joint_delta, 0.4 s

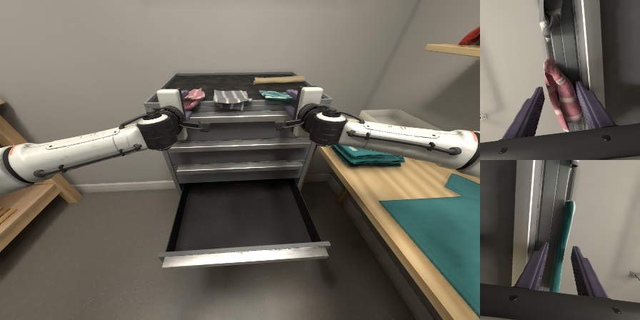R joints 91 46 -95 104 5 -57 1, 711 -207 976, 99 1 -11, 11 0 99, 40. L joints 85 37 -86 103 6 -67 -6, 707 150 972, 99 1 -14, -14 0 -99, 56. Torso joints 196. Base. Head -3 40. Camera 155 -4 1175, 77 -4 -64, -5 -100 0

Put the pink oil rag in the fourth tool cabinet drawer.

R519500509500530499478500 L517500511500525496481493
